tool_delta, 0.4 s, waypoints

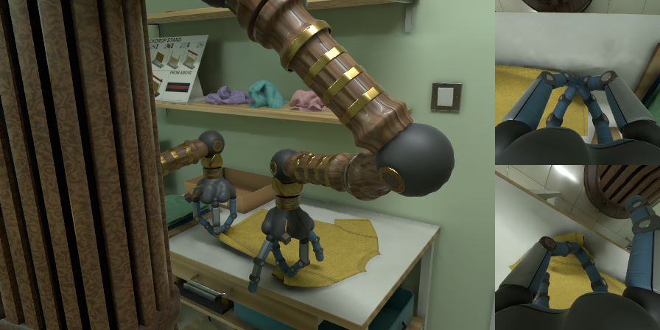R 83 568 971, 0 100 0, -61 0 80, 0, tips 0 -10 174, 116 0 177, 0 8 173, -116 0 177. L -121 568 1236, 0 100 0, -99 0 -13, 5, tips 0 12 175, 13 0 174, 1 -12 174, -13 0 174. Base. Camera 617, -1 28 96, 100 4 0

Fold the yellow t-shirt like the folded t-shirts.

R495514500501500500500t500513491i500500500m500479485r500500500 L492511500500500500495t500486490i477500484m499522485r522500485 B498501484
